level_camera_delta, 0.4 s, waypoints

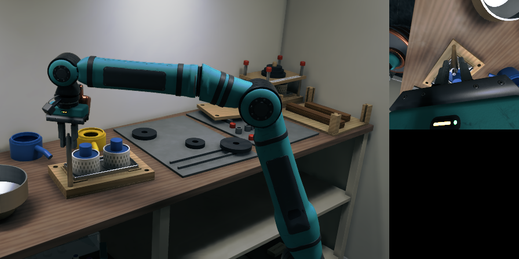R -339 575 1317, 0 100 0, -99 0 14, 24. Base. Camera 749, 2 36 93, 100 -6 0

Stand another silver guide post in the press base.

R500484500500500500510 B500500500
